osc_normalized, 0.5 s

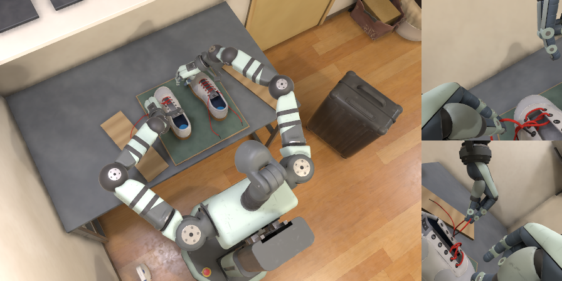R 622 -67 933, 3 30 -95, 24 92 30, 9, tips 12 24 105, 13 54 106, 5 36 63, -8 34 56. L 596 57 904, 23 -33 -91, -97 -16 -19, 0, tips 12 -38 105, 14 -46 106, 5 -37 56, -8 -35 50. Base. Camera -30 280 2260, 27 -23 -94, -51 -86 6

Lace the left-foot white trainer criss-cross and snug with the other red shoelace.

[0.000, 0.000, 0.000, 0.000, 0.000, 0.000, 0.78, 0.000, 0.000, 0.000, 0.000, 0.000, 0.000, 0.000, 0.000, 0.000, 0.000, 0.000, 0.000, -0.002, -0.010, -0.026, 0.000, 0.000, 0.000, 1.00, 0.000, 0.000, 0.000, 0.000, 0.000, 0.000, 0.000, 0.000, 0.000, 0.000, 0.000, 0.000, 0.000, 0.000, 0.000]
